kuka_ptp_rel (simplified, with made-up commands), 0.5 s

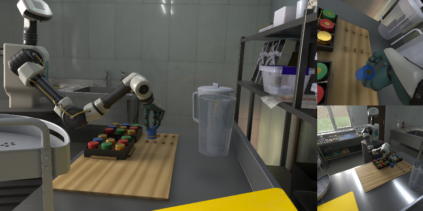R joints 43 18 89 41 -99 -33, 587 -276 933, 0 -2 -100, 74 67 -1, 39, tips 15 18 125, 24 72 126, 6 72 125, -10 43 55, -22 42 50. Torso joints 317. Base. Camera 370 -1476 1253, 20 96 -18, 98 -19 3

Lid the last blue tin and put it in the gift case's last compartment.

PTP_REL {A1 -16.17, A2 2.27, A3 29.90, A4 4.51, A5 -6.08, A6 15.08}
GRIP(23.8)
